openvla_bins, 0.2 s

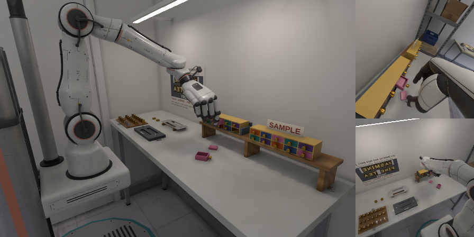R 142 8 905, 23 89 40, 56 22 -80, 27, tips 22 33 176, 22 101 178, 9 63 100, -14 57 88, -31 55 79. Base. Camera 405, -4 -96 -28

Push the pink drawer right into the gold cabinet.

122 128 140 127 113 123 51 128 128 128 128 128 128 128 128 130 128 128 129 128 128 129 128 128 128
